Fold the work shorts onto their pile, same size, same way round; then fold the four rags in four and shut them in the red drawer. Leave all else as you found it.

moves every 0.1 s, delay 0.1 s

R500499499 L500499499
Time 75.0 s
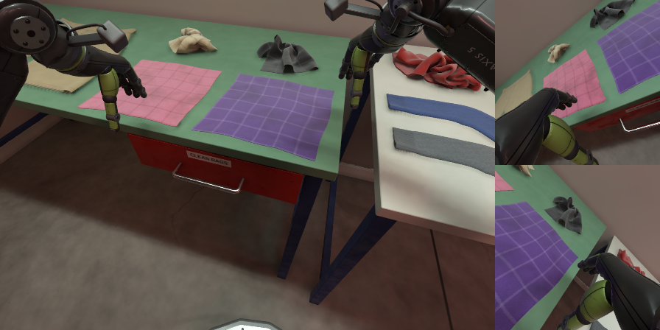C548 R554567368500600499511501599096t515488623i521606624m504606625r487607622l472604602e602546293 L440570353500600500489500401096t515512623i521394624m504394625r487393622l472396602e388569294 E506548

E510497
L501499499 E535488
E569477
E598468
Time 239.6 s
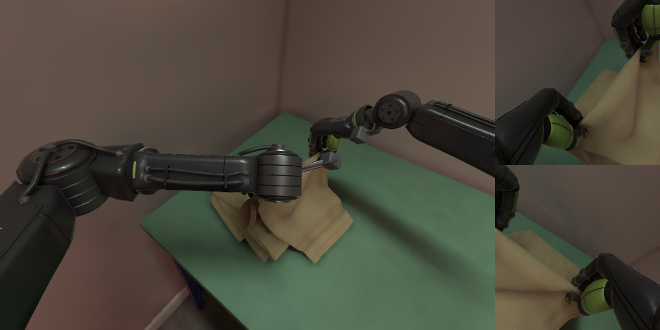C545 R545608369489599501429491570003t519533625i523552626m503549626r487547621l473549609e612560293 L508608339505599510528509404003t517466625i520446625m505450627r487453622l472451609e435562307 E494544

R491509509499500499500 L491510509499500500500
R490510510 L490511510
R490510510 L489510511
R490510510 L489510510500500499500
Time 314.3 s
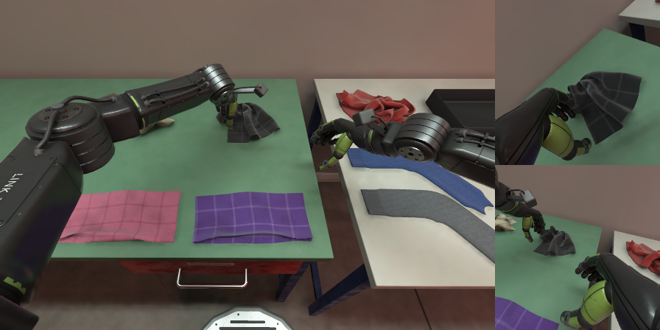C552 R544612348450586500500500600070t515504624i521589625m504589625r487590622l473589609e624563271 L487626394500600500495500400046t515484624i521423625m504423625r487422622l473420609e433564314 E500552

hold
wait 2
L498498499
hold
hold
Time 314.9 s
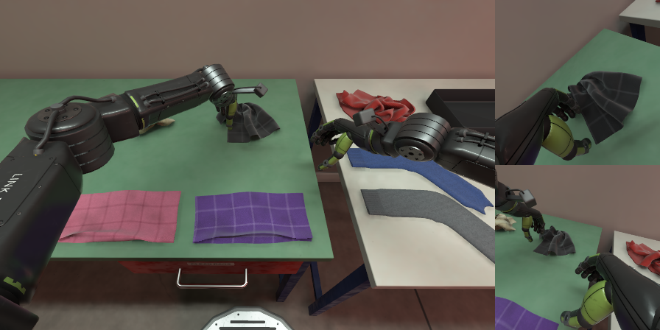C552 R544612348450586500500500600070t515504624i521589625m504589625r487590622l473589609e624563271 L487626394500600500495500400046t515484624i521423625m504423625r487422622l473420609e433564314 E500552

hold
L500502501
L501506503500501500500
L503510504500503500500
L504513505500503500500
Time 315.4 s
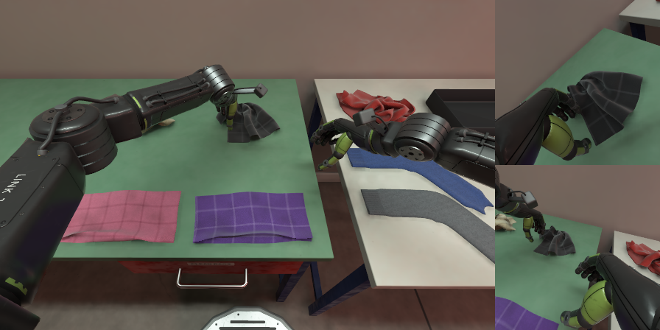C552 R544612348450586500500500600070t515504624i521589625m504589625r487590622l473589609e624563271 L488627395500600500494500400046t515484624i521423625m504423625r487422622l473420609e436565314 E500552

L503515504501503500500
L502515502501503499500
L500515501500502499500
L499515500500502500500
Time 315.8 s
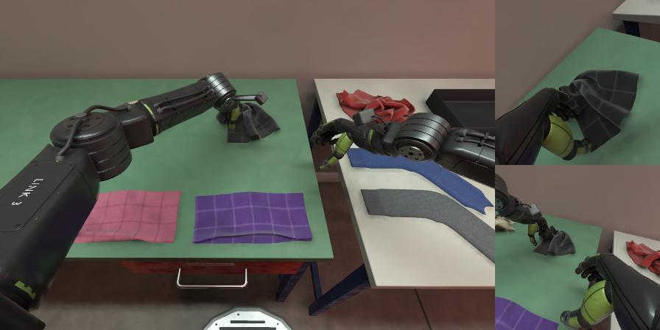C552 R544612348450586500500500600070t515504624i521589625m504589625r487590622l473589609e624563271 L489634397500600500489500401046t515484624i521423625m504423625r487422622l473420609e439569313 E500552

L499512499
L499508498
L499503498
hold
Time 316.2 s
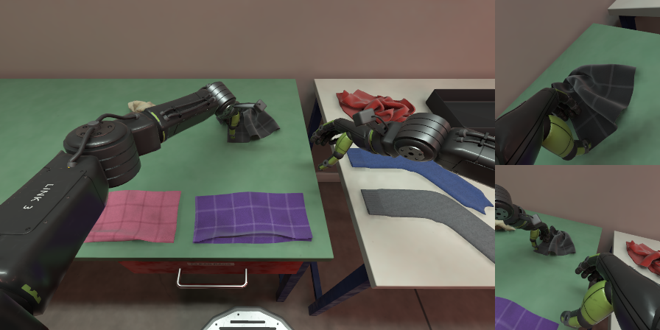C552 R544612348450586500500500600070t515504624i521589625m504589625r487590622l473589609e624563271 L489640398500600500488500401046t515484624i521423625m504423625r487422622l473420609e442572313 E500552

L499499499
hold
hold
L499500498
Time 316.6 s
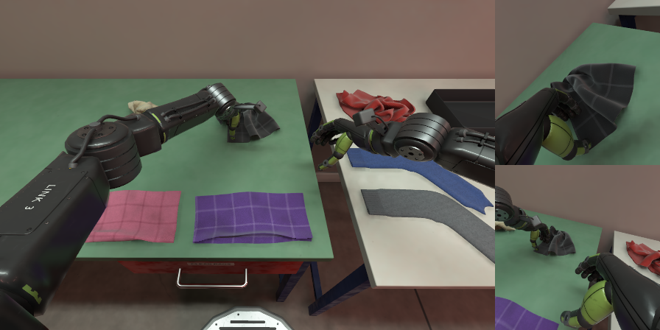C552 R544612348450586500500500600070t515504624i521589625m504589625r487590622l473589609e624563271 L489640398500600500488500401046t515484624i521423625m504423625r487422622l473420609e442572313 E500552

L499501498
L499502498
L499503499
L499502499
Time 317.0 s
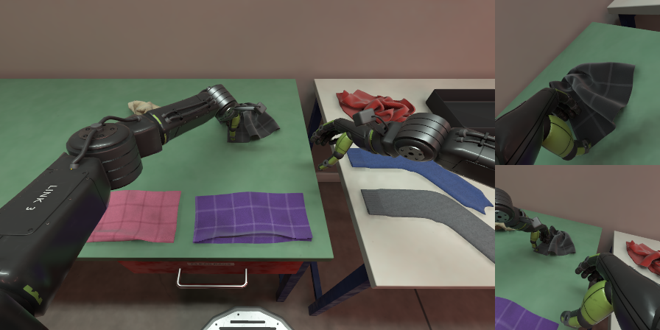C552 R544612348450586500500500600070t515504624i521589625m504589625r487590622l473589609e624563271 L489641398500600500488500401046t515484624i521423625m504423625r487422622l473420609e443573312 E500552

L499501498
hold
hold
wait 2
L499499499
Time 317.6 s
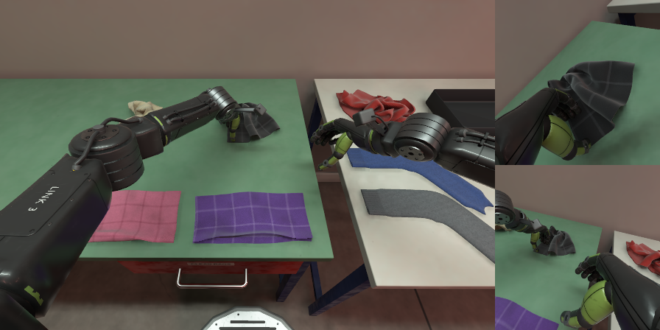C552 R544612348450586500500500600070t515504624i521589625m504589625r487590622l473589609e624563271 L489642398500600500488500401046t515484624i521423625m504423625r487422622l473420609e443573312 E500552

hold
L499500498
L499500498
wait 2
Lt500495500i500505500m500505500r500505500l500506500
hold
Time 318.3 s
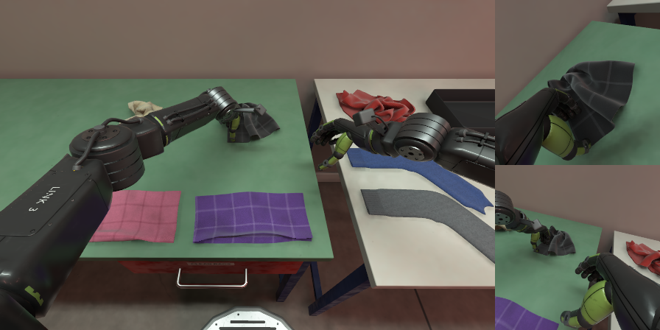C552 R544612348450586500500500600070t515504624i521589625m504589625r487590622l473589609e624563271 L489642398500600500488500401046t515484624i521423625m504423625r487422622l473420609e443573312 E500552

Li500505500m500505500r500505500l500506500
Lt500496500i500505500m500505500r500506500l500505500
Lt500496500i500505500m500505500r500506500l500505500
Lt500496500i500505500m500505500r500506500l500505500
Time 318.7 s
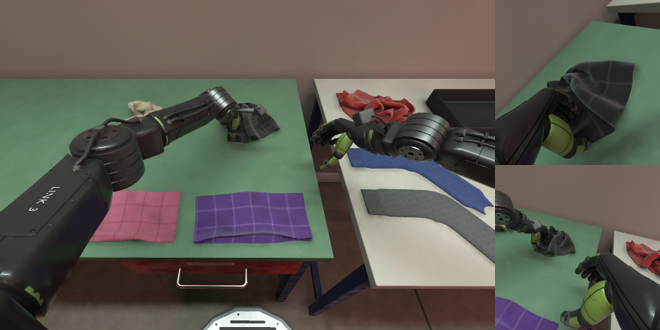C552 R544612348450586500500500600070t515504624i521589625m504589625r487590622l473589609e624563271 L489642398500600500488500401036t515479624i521428625m504429625r487428622l473427609e443573312 E500552

Lt500495500i500505500m500505500r500506500l500505500
Lt500495500i500505500m500505500r500506500l500505500
Lt500495500i500505500m500505500r500506500l500505500
Lt500495500i500505500m500505500r500506500l500505500
